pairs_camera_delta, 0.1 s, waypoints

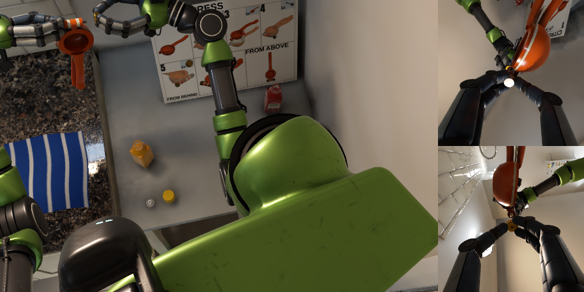R -246 -274 1004, -90 23 -37, 35 89 -29, 8, tips 0 -13 144, 12 11 146, -12 12 146. L -333 -250 978, 92 -22 33, -39 -61 69, 5, tips 0 12 145, 12 -11 145, -12 -9 146. Base. Camera 1347, 0 -33 -94

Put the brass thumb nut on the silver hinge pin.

R: position x=-2 y=+1 z=+2 rotation rx=+0.0 ry=+0.1 rz=+0.0 grip=-8 thumb thumb_x=+0 thumb_y=+12 thumb_z=-5 index index_x=+0 index_y=-9 index_z=-4 middle middle_x=+0 middle_y=-12 middle_z=-5 | L: position x=+0 y=+0 z=-1 rotation rx=+0.0 ry=+0.1 rz=+0.0 grip=-5 thumb thumb_x=+0 thumb_y=-20 thumb_z=-10 index index_x=+0 index_y=+16 index_z=-7 middle middle_x=+0 middle_y=+16 middle_z=-8 | base forward=+0 left=+0 turn_left=+0.0
